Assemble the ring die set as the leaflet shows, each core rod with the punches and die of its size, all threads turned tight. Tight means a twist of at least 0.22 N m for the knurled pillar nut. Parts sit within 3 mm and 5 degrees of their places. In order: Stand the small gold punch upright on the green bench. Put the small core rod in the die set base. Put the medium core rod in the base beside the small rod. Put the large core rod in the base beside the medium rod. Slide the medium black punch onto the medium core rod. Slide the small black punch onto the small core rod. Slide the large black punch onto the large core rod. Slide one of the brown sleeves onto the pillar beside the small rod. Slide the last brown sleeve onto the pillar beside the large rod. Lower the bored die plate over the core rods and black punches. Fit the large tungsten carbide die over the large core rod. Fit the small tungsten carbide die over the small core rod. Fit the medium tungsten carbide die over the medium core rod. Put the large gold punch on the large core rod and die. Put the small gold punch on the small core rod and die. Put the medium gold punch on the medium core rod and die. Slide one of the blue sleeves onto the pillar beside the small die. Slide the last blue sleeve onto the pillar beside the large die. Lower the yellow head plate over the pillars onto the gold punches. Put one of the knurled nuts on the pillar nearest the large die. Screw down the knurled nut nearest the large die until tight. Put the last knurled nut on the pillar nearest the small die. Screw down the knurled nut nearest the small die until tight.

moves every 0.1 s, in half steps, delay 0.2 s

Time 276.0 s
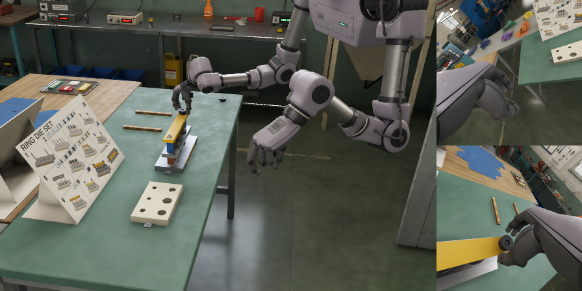C528 R461672654501600500425501566051t515514625i523580625m505580626r489540566l473538560e559627654 L529633481500600500593500536036t515479624i523428625m505428626r489460566l473463559e614627517

R499444499
R500444500
R500462500
hold
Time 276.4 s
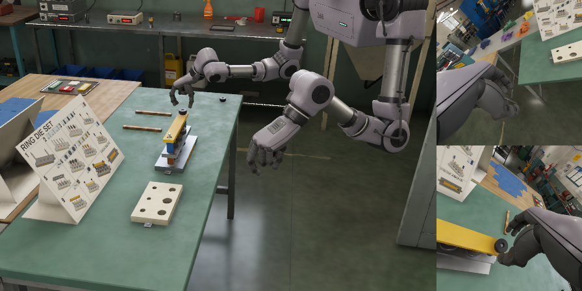C528 R461666654500600500408500539051t515514625i523580625m505580626r489540566l473538560e563626664 L528633481500600500593500536036t515479624i523428625m505428626r489460566l473463559e614627517

hold
hold
B500499499
B501492490
